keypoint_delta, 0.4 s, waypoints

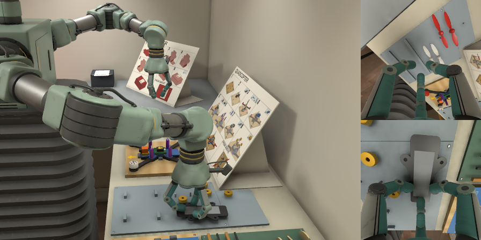R 34 559 785, 0 100 0, -39 0 -92, 30, tips 0 -25 133, 21 15 132, -16 9 129. L -87 442 1400, 0 100 0, 100 0 7, 25, tips 0 21 147, 18 -10 147, -18 -10 146. Base. Camera 572, 1 37 93, 100 -2 0

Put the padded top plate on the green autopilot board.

R491475522495499487507499515t500506497i495492496m501500500 L500500500505500500496500499t500500500i500500499m500500500 B500500500
